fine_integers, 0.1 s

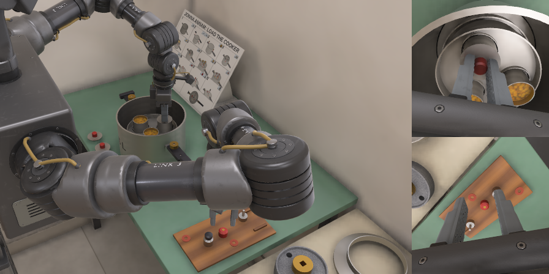R 400 -300 197, 0 0 -100, -85 53 0, 35. L 512 222 129, 0 0 -100, -48 -88 0, 16. Base. Camera -13 -851 988, 42 66 -62, 85 -52 3
40016,-29984,19663,-15264,27435,-14,3547,51168,22154,12934,-30424,7830,49,1645,0,0,0

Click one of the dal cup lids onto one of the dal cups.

40017,-29986,19676,-15264,27438,-14,3547,51171,22115,12897,-30402,7832,42,3145,-11,0,0
